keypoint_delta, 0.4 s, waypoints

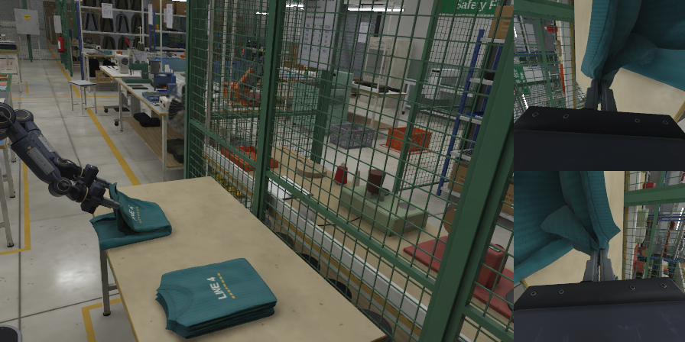R -516 737 1440, 76 49 42, 43 -87 24, 2. L -624 746 1654, 76 48 43, -42 88 -24, 4. Base. Camera 904, 3 35 94, 100 -8 0

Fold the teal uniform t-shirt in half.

R469545476505490504501497501 L471543477505490503501498500 B500500500
